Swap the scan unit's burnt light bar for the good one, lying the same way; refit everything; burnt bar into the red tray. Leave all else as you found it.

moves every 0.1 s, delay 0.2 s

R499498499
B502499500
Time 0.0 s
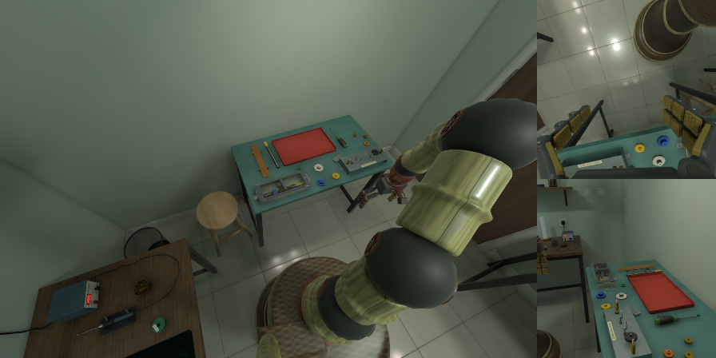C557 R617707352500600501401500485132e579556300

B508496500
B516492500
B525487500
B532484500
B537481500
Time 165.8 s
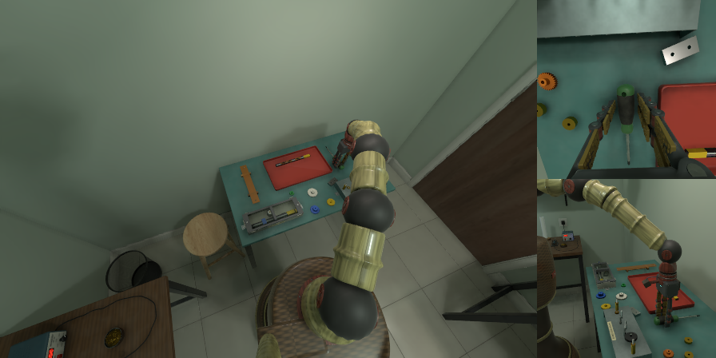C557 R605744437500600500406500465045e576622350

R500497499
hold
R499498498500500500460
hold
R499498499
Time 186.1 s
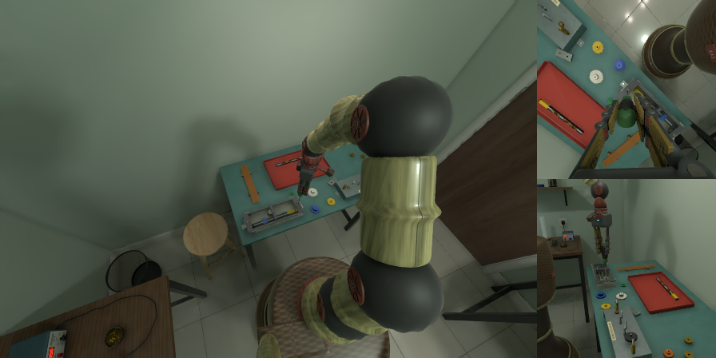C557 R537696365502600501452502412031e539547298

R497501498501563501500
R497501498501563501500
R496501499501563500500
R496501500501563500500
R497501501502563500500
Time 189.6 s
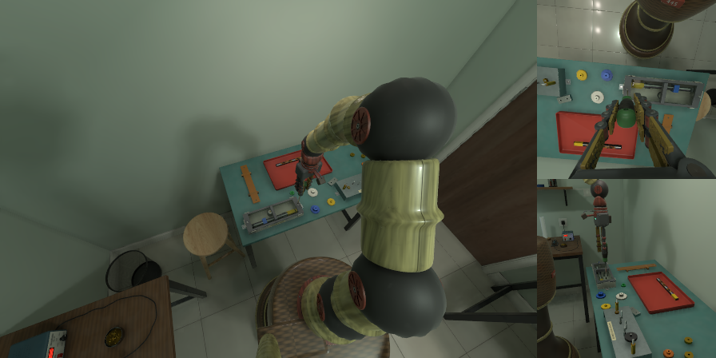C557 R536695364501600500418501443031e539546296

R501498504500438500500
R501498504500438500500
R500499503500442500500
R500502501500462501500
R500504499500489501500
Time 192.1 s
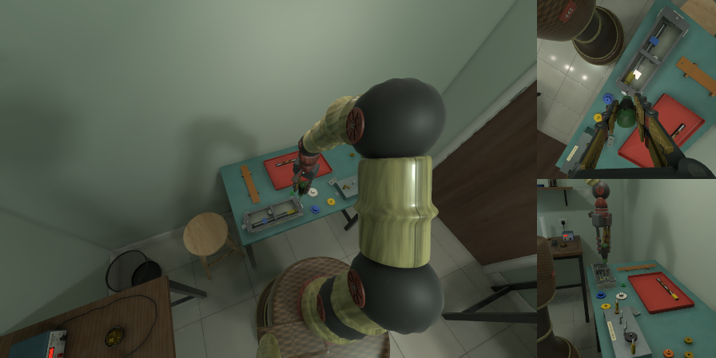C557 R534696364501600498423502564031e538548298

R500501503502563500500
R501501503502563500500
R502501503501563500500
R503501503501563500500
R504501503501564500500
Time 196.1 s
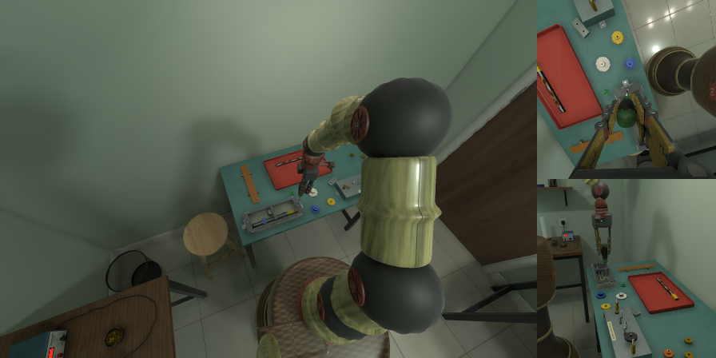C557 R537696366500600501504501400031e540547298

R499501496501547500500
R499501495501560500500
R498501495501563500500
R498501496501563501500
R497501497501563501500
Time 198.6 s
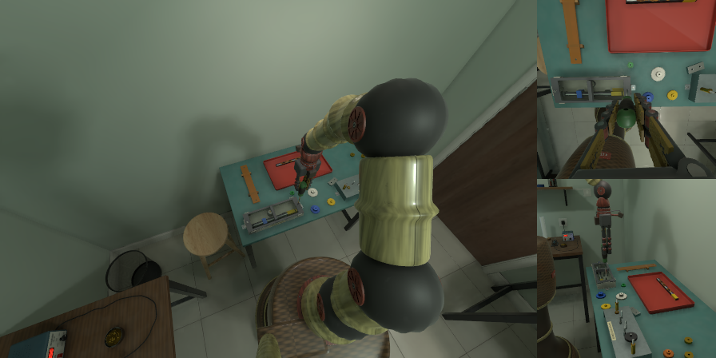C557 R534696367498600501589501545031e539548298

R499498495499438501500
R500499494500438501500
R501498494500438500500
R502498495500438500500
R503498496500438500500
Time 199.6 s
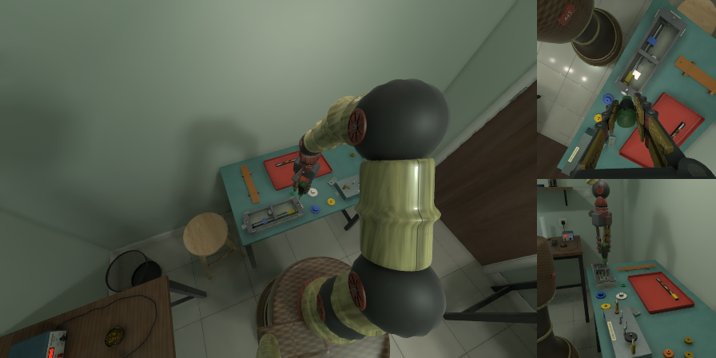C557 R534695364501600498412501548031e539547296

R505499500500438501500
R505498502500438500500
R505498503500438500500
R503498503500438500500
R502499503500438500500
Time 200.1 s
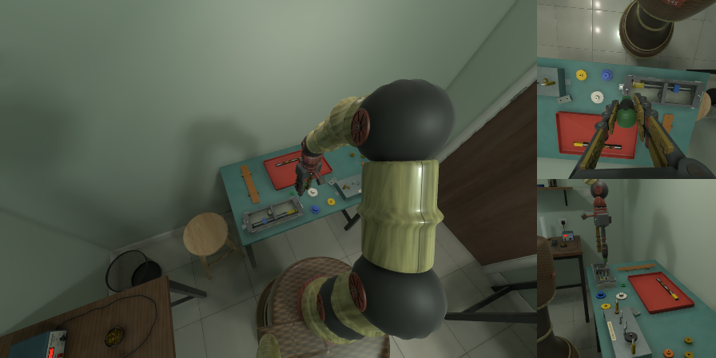C557 R536695364501600500418501443031e539547296

R502498503500438500500
R501498503500438500500
R500499503500442501500
R500502501500462501500
R500505500500489500500
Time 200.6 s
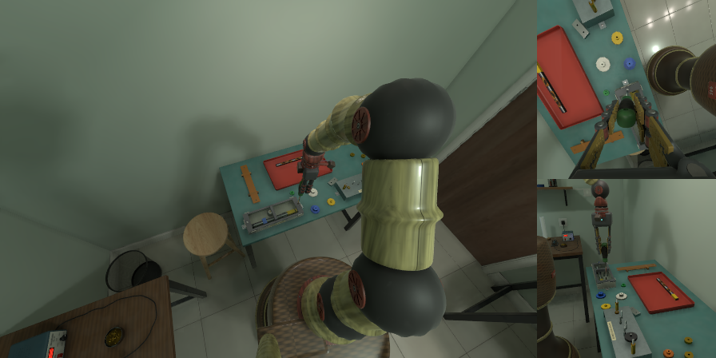C557 R537695366501600502514501401031e540547296

R501504497500522500500
R501501496501543500500
R501501496501535500500
hold
R501501499500503501500
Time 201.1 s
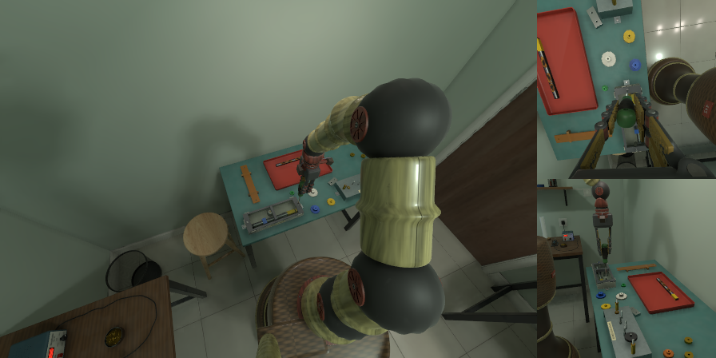C557 R537697366501600502517502401031e540548298

hold
hold
R500501497501525500500
R499501495501550500500
R499501495501562500500
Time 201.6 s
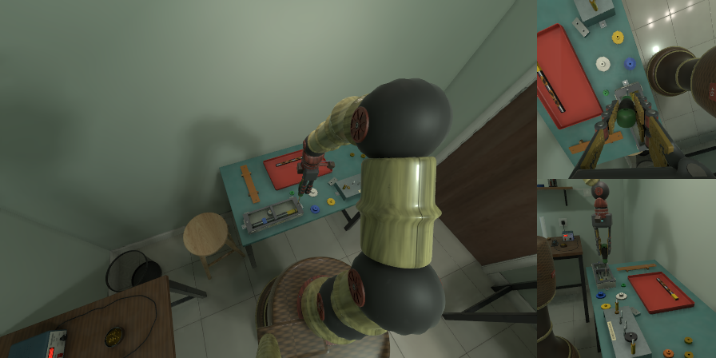C557 R537697366501600501504501400031e540548298

R498501496501563501500
R498501496501563501500
R497501497501563501500
R496501497501563501500
R496501498501563501500
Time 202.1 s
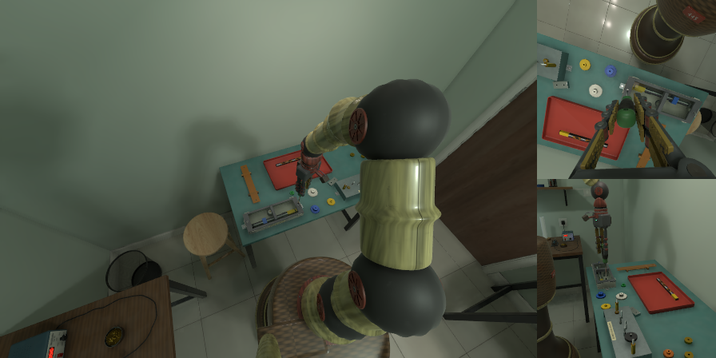C557 R537697364502600500419502441031e539547297

R496501499501563501500
R496501500501563501500
R496501501501563500500
R497501502502563500500
R498501503502563500500
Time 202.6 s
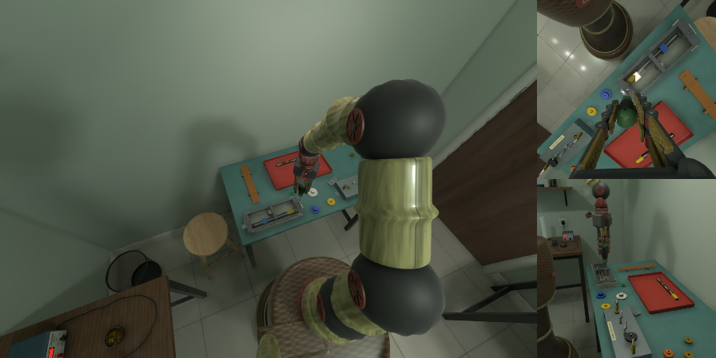C557 R534697364501600498411502546031e538548298

R499501503502563500500
R500501503502563500500
R501501503502563500500
R502501503502564500500
R503501503501564500500
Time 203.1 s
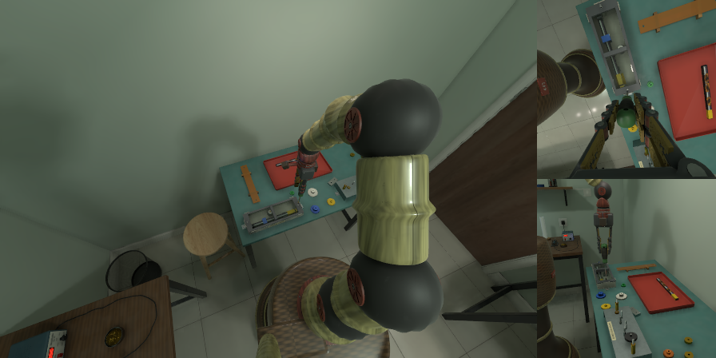C557 R533697366500600498501502600031e538549299

R504501503501563500500
R504500502501559500500
R503497501501539500500
R501494499501512500500
R499494498501479500500
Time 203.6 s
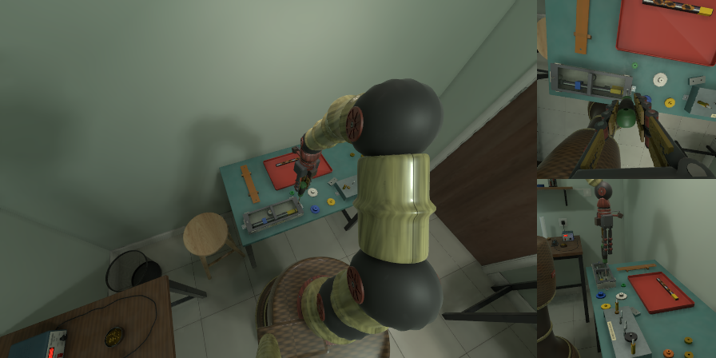C557 R534697368498600499589502546031e539549299

R498496497500453500500
R498498496500441500500
R498498496499438501500
R499498495499438501500
R500498494500438500500
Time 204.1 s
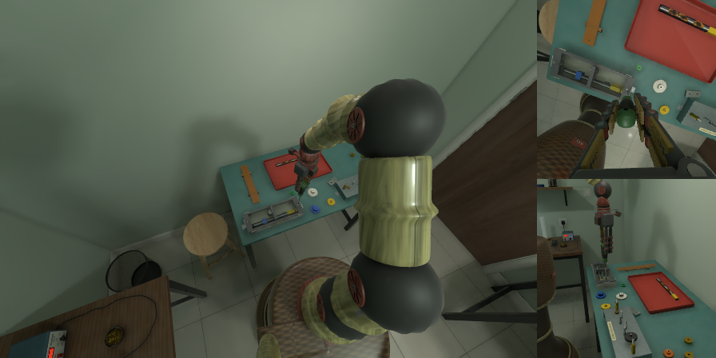C557 R534695367499600500563501577031e539548298

R502498494500438500500
R502498494500438500500
R503499495499438501500
R504499496499438501500
R505499497500438500500
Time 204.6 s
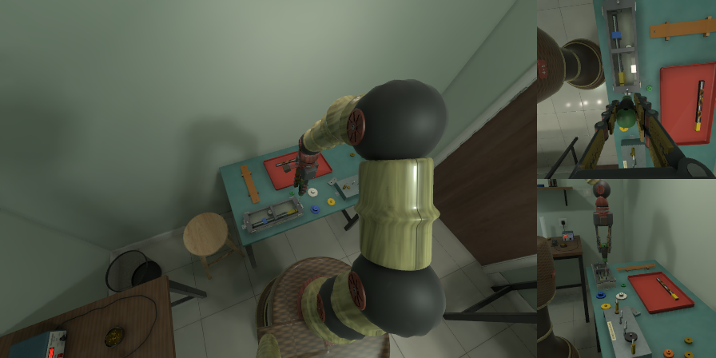C557 R533695365500600499460501591031e538547297

R505498498500438500500
R505498498500438500500
R505498499500438500500
R505498500500438500500
R505498501500438500500
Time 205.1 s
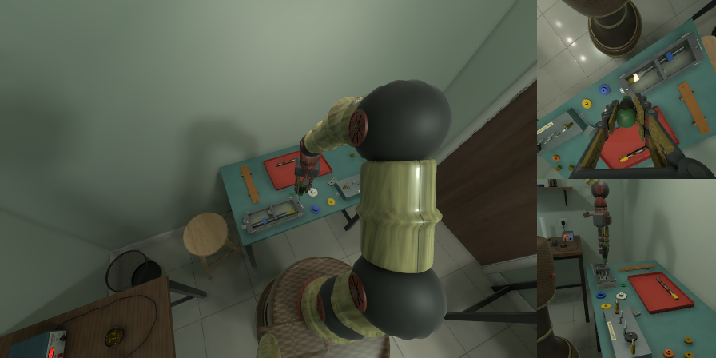C557 R535695363501600499400501505031e539547296

R504499502500438500500
R504499503500438500500
R503498503500438500500
R501498504500438500500
R500498503500438500500
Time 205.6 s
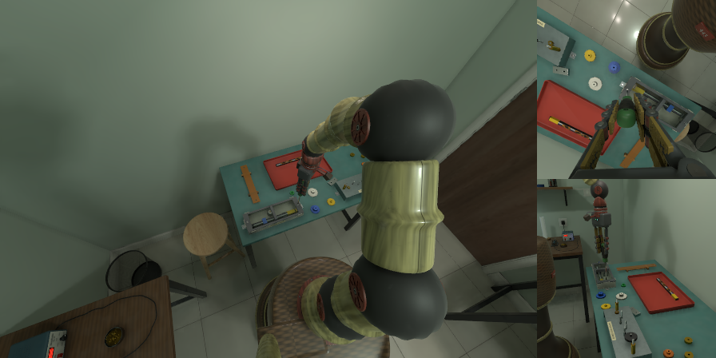C557 R537696365501600501450502413031e540547296

R500499503500442500500
R500502502500462501500
R500504500500489501500
R501503498500522500500
R501501496500543500500
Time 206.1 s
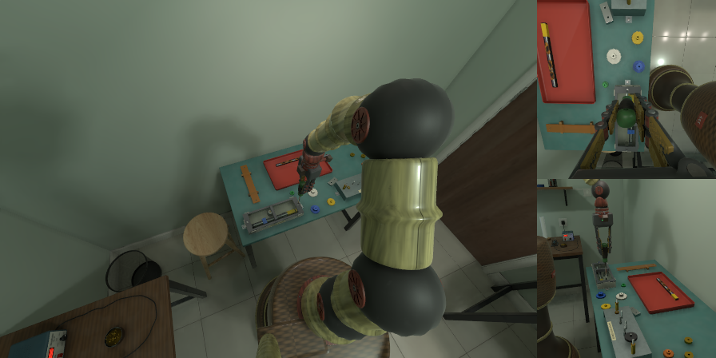C557 R537696367500600502544502410031e540547297

R501501496500535500500
R501501498500516500500
hold
hold
R500501496501524500500
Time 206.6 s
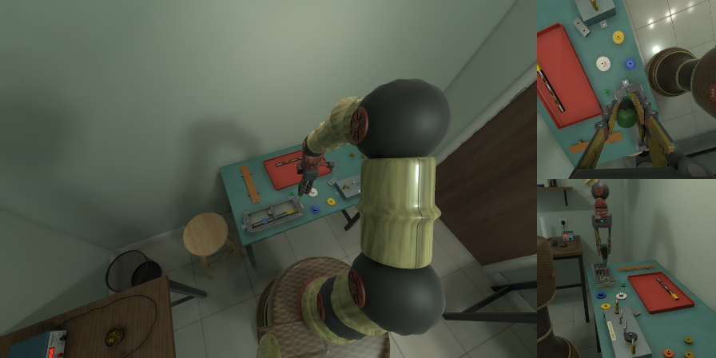C557 R537697366501600501504501400031e540548298

R500501495501548500500
R499501494501561500500
R498501495501562501500
R498501496501562501500
R497501497501562501500
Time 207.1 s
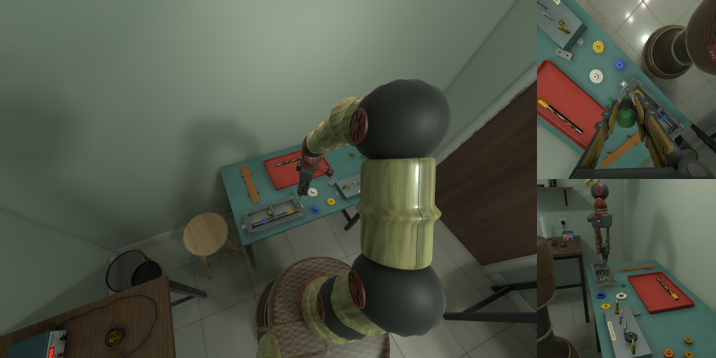C557 R537697365502600501453502412031e539548297

R497501497501562501500
R496501498501561501500
R496501499501562501500
R496501500501562501500
R497501501502562500500
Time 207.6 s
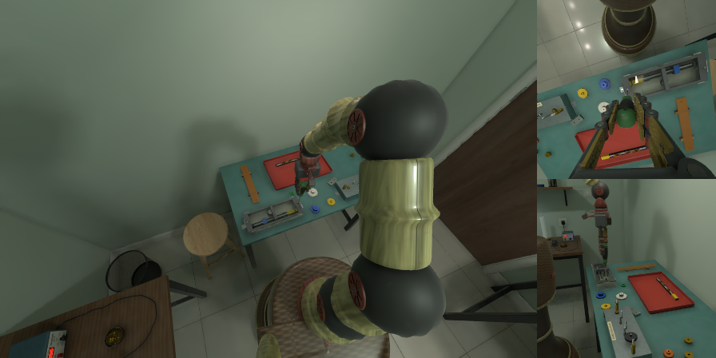C557 R535697364502600499400502500031e539548297

R497501501502562500500
R498501502502562500500
R499501502502558500500
R500501501502539500500
R500501500
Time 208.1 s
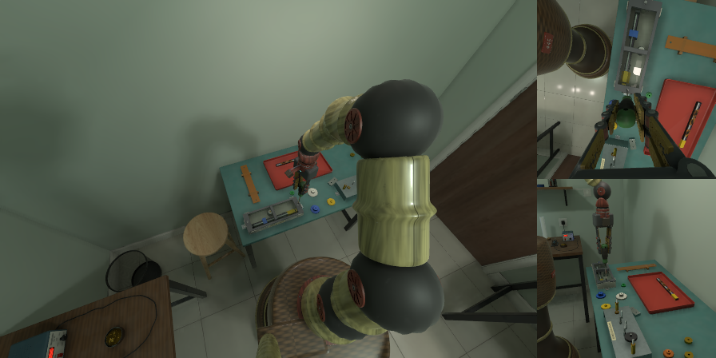C557 R533697365501600498453502588031e538548299

hold
R501501500501502501500
hold
hold
R500500499502495500500
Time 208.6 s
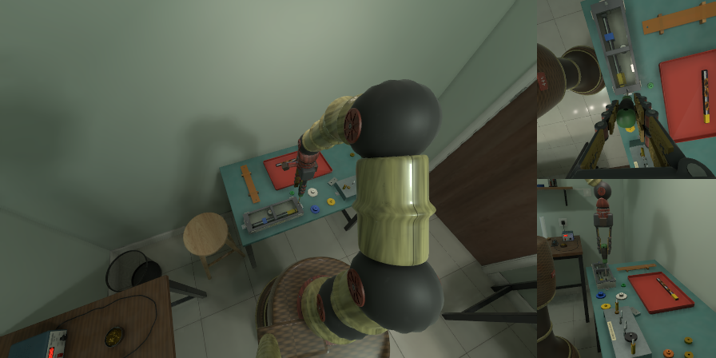C557 R533697365500600498483502599031e538549299

R500495499502489501500
R499481499501488501500
R497465498501487501500
R489465493501473501500
R480475490500456501500
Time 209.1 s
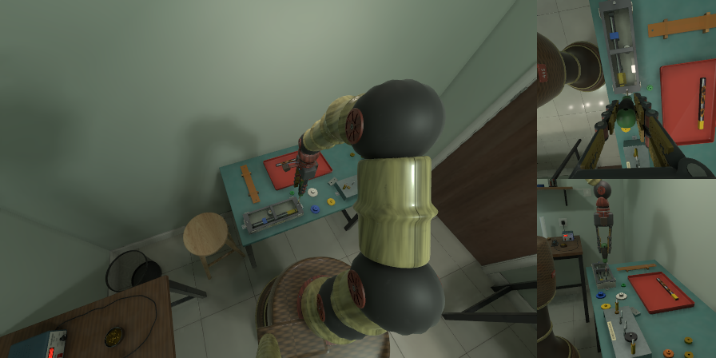C557 R533694365500600498472501596031e538547296

R475489489500445501500
R474496491500443501500
R475500490500442501500
R475500489500442501500
R476500488500442501500
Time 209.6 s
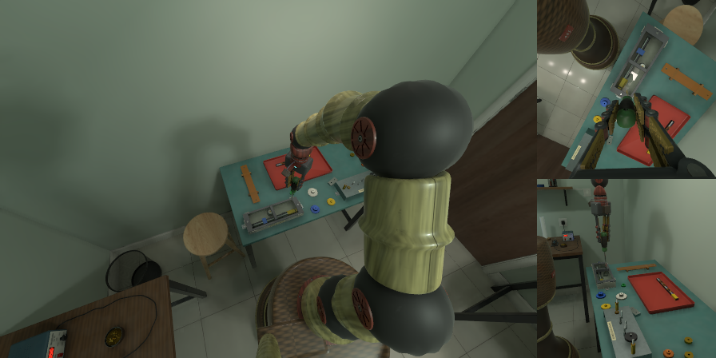C557 R523684361499600499414500551031e536542288

R476499489500443501500
R475499489500442501500
R475500489500442502500
R476500489500442502500
R476500489500443501500
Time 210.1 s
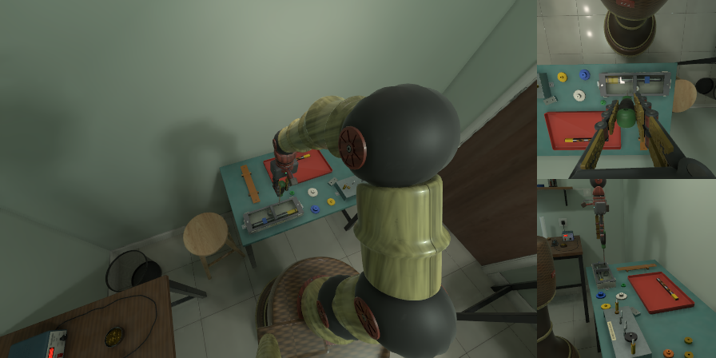C557 R510685356500600500412500452031e531542285

R475499489500442501500
R475500489500442501500
R475500489500442501500
R476500489501442501500
R476499489501442501500
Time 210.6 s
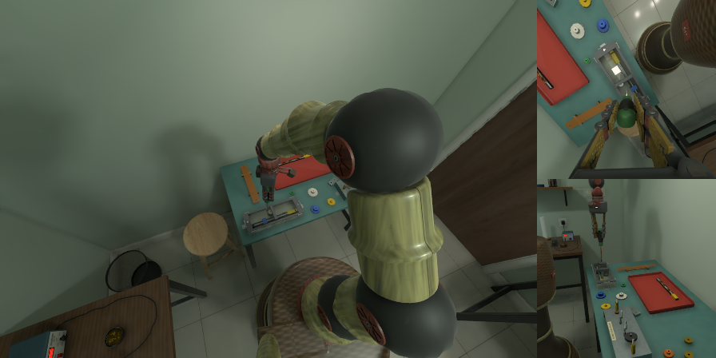C557 R496686351499600500496500400031e527542284

R476499489500442501500
R475499489500442501500
R475500490500443501500
R475500489500443501500
R476501489500444501500
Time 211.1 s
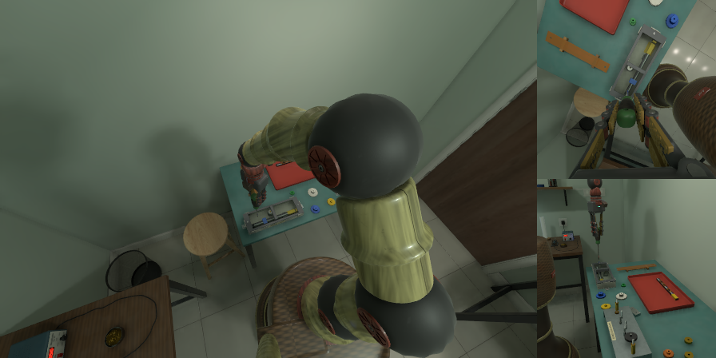C557 R483686346500600500584500445031e522543283

R480508491500453501500
R486516493500465501500
R494513496500481501500
R499504499
hold
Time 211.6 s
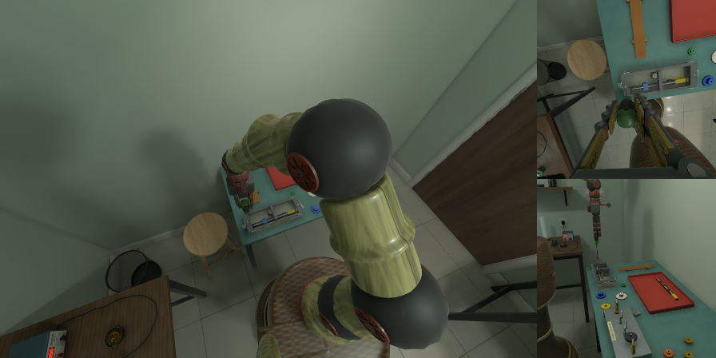C557 R472690341499600500596501529031e516545284

hold
R501498499500500500500
hold
R499499501
R498501504
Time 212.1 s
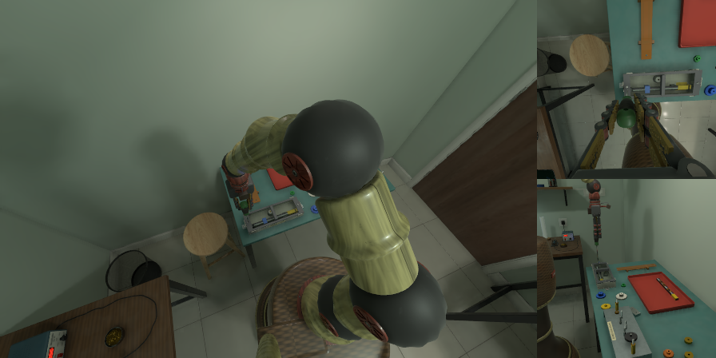C557 R471692341498600500594501534031e515546285

R498503505
R500504502
R501505500
R501506499
R501505499
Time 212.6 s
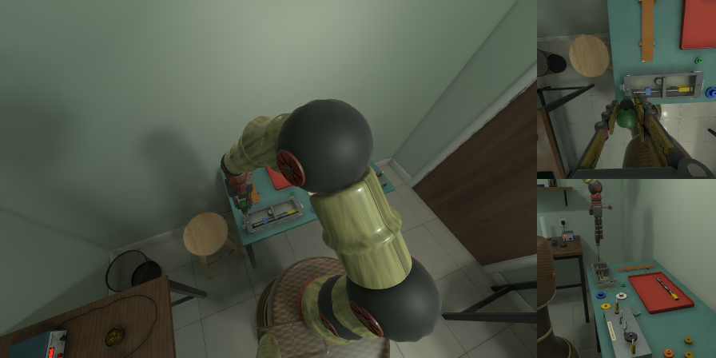C557 R470694343499600500594501534031e514547287

R501502499
hold
hold
R503501499500524500500
R505502499501548500500
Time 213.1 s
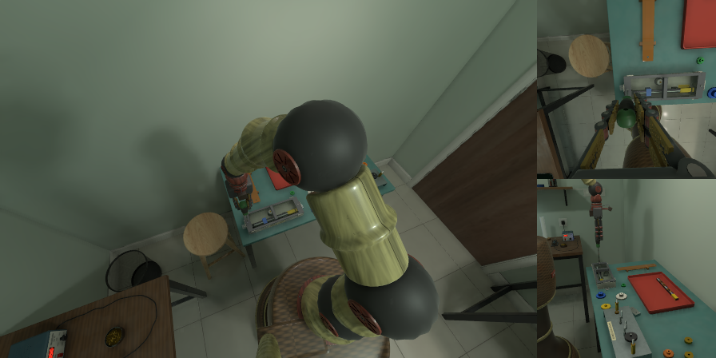C557 R470695343499600500594501534031e513548288

R506501499501561500500
R506501498500562500500
R505501497500562500500
R505501496500562500500
R504501495500562500500
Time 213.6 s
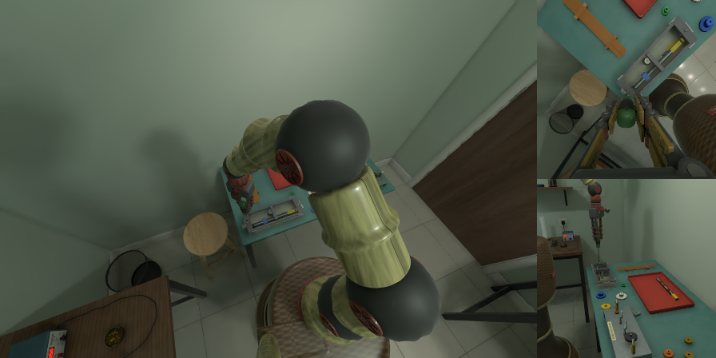C557 R472696343499600501587501451031e514548288

R504501494500562501500
R502501494500562501500
R501501494500562501500
R500501494500562501500
R499501494500563501500
